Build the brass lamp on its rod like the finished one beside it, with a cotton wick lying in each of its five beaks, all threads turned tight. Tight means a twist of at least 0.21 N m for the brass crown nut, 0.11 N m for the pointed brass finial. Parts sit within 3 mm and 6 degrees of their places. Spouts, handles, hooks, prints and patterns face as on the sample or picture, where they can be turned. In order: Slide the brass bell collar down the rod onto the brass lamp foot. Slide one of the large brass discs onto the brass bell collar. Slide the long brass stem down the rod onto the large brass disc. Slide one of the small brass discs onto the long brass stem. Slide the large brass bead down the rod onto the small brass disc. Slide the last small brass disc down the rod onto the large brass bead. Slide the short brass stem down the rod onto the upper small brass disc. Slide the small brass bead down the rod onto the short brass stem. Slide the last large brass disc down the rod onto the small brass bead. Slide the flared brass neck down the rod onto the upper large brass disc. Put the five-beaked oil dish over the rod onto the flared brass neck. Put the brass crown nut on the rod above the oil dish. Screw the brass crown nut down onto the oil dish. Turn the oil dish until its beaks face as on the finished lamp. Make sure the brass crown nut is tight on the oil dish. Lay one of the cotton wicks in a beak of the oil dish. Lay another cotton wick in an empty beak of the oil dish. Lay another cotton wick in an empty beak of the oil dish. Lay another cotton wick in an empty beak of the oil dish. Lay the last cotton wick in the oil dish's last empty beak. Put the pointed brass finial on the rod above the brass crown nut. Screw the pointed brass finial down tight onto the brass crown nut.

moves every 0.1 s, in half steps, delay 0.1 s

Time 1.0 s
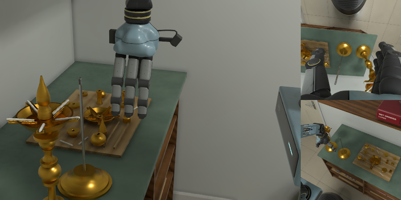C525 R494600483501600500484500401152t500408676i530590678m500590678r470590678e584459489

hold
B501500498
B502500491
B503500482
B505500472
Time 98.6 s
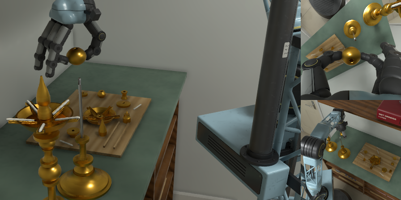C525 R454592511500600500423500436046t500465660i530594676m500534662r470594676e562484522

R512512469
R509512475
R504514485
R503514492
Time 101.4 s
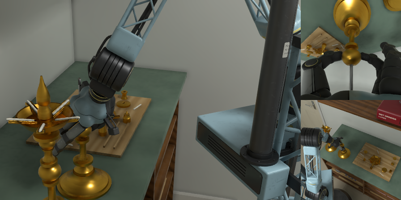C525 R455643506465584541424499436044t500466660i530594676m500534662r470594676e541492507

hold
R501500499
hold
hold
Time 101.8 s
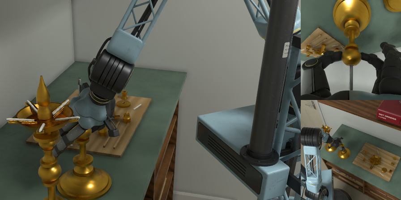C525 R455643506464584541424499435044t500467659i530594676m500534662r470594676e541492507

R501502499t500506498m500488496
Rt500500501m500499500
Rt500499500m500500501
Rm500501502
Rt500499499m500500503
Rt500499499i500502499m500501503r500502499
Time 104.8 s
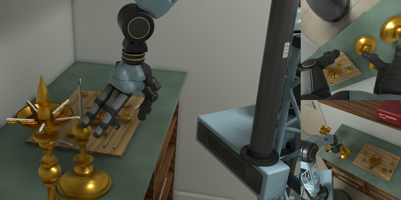C525 R491632509496600503423499436064t500455670i530624657m500543672r470625657e572480516

R508516609
R488524612
R479526607501502499500
R473528607
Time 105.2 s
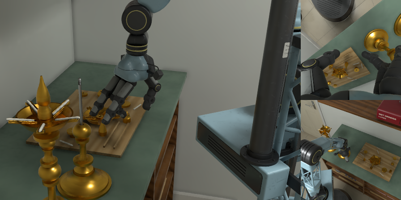C525 R491636534499600499423499436064t500455670i530624657m500543672r470625657e570482526

R469528606
R466526606
R465526604
R463528603
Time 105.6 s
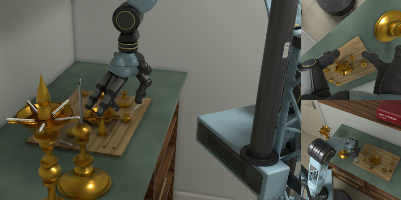C525 R484642556500600499423499437064t500455670i530624657m500543672r470625657e561488540

R462528604
R457526603503502500500
R456526601
R455526600
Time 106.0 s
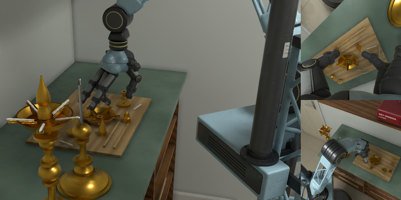C525 R475648577501600500422500437064t500455670i530624657m500543672r470625657e553497554

R453526598
R453526598
R450526598
R450526598
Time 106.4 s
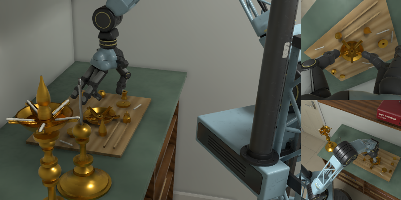C525 R465653598501600500422500437064t500455670i530624657m500543672r470625657e545508567

R450526598
R449524597
R449524597501502501500
R449524597
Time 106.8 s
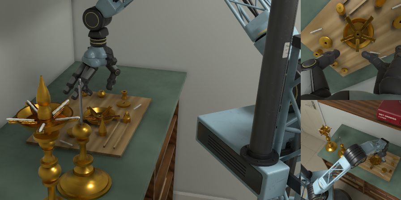C525 R454659619501600499422500437064t500455670i530624657m500543672r470625657e538522579

R449524597
R446524597
R448524593
R451522587
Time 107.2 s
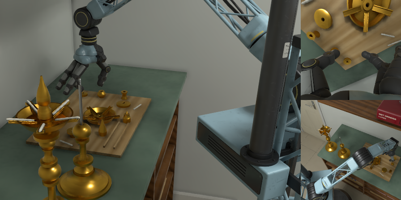C525 R442664640501600499422500438064t500455670i530624657m500543672r470625657e530540589

R458518574
R465514559
R474510542
R481506527
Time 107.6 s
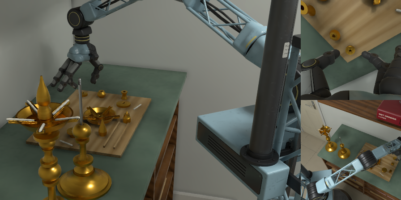C525 R435667653501600499422500438064t500455670i530624657m500543672r470625657e524555593

R490502515
R496500507
hold
hold
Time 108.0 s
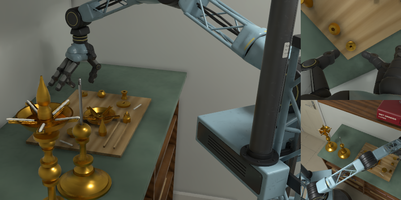C525 R433668655500600500422500438064t500455670i530624657m500543672r470625657e523558594

R501506499t500502498m500499498
R501518499t500505492m500495492
R500532497t500508488m500492488
R500540497t500510490m500490490
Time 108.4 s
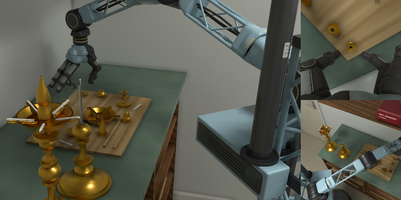C525 R433671655500600500422500438054t500460664i530624657m500537665r470625657e522559594

R500544497t500505499i500499501m500498501r500499501
R501540499t500504502i500496504m500492500r500496504
R500528500t500494504i500501500m500499498r500500499
R500516500t500497498i500501499r500501499
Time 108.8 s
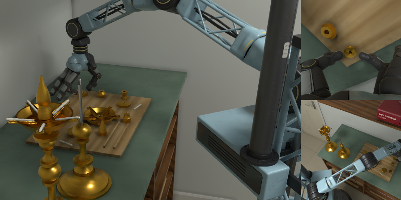C525 R433679654500600500422500438040t500466660i530623658m500530662r470622659e521563595

R501510501t500500498m500501498
R501508501t500501498m500499499
Rt500504499i500501499m500491497r500501499
Rt500499499i500504496m500499500r500502498
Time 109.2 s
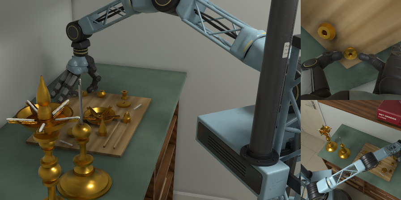C525 R433681654500600500422500438041t500465659i530620661m500529659r470622659e521564595

Rt500502499m500502501
Rr500504496
Rt500503500m500499501r500503497
Rt500506500m500495500
Rt500506500
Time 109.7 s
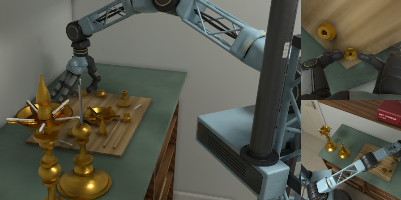C525 R433681654500600500422500438039t500467658i530620661m500529660r470621660e521564595

Rt500505500m500495500
Rt500499500m500499500
Rt500500499i500503497m500496498r500503497
Rt500502498i500500499m500495497r500499500
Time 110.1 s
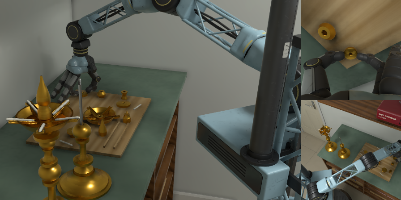C525 R433681654500600500422500438033t500470658i530620661m500526660r470620661e521564595

Ri500499501r500498502
Rt500504499i500499501m500495499r500498502
Ri500498501r500499501
Rt500505498i500496503m500494498r500497502
Rt500506498i500495504m500492498r500495503
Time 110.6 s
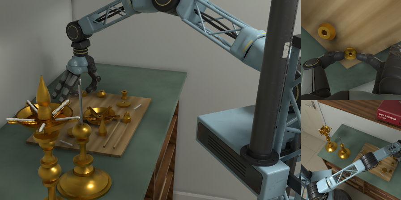C525 R433681654500600500422500438032t500470658i530616664m500525660r470616664e521564595

Ri500492505r500495504
R501498499i500494504r500492505
Ri500496502m500492497r500492505
R500498500
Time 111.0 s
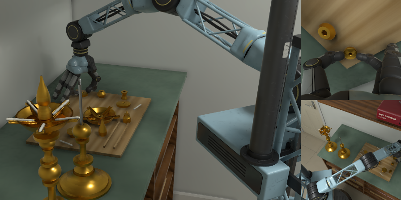C525 R433680654500600500422500438031t500470658i530608670m500525661r470608670e521564595

Rr500495503
Rr500495503
R501500501
hold
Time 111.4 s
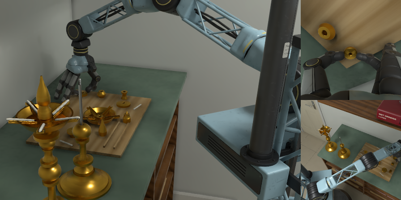C525 R433680654499600499422499438031t500470658i530606672m500525661r470602674e521564595

hold
Rt500507497i500503498m500489495r500500499
Rt500511495i500505497m500483492r500502498
R500498500m500483491r500502499
R500494500t500513494m500481491r500500499
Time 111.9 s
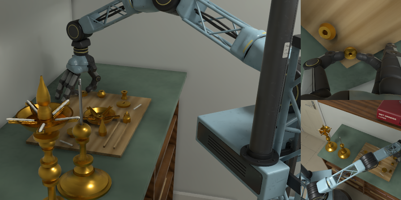C525 R433680654500600500422499438031t500470659i530608670m500525661r470601673e521564595

R500484497r500499500
R501466496t500514494i500501499m500480490
R504448490t500514493m500479489
R513444470m500478489r500499501
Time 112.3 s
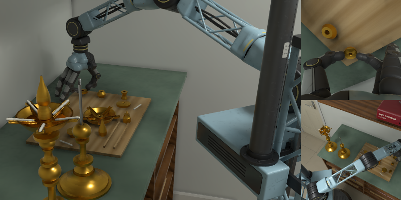C525 R434676654500600500422500438031t500471659i530609669m500525661r470600673e521562595

R522448445t500515492i500502499m500477488r500498501
R529452421
R532450410t500516492i500502499m500476487r500497502
R535450404
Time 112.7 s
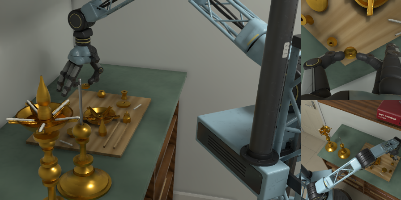C525 R440664639500600501422500438031t500471659i530609669m500525661r470598675e528540588

R537450406i500499501r500497501
R535452404
R535452404
R535452404
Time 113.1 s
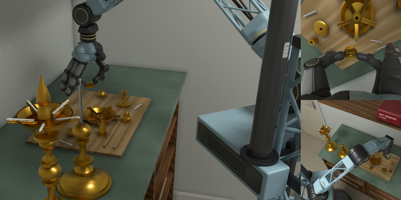C525 R446655621499600501422500438031t500471659i530608670m500525661r470595676e534525580

R534450406
R530450404499498499500
R527448404
R523446403
